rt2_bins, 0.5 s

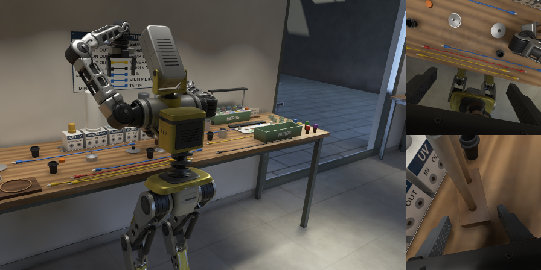R 460 -205 50, 31 -63 -71, -90 -44 0, 73. L 331 86 452, 0 0 -100, 0 -100 0, 110. Base. Camera -1235 820 727, 74 -59 -31, -61 -79 7

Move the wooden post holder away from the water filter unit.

0 137 109 106 128 128 128 86 128 128 128 128 128 128 0 128 128 128
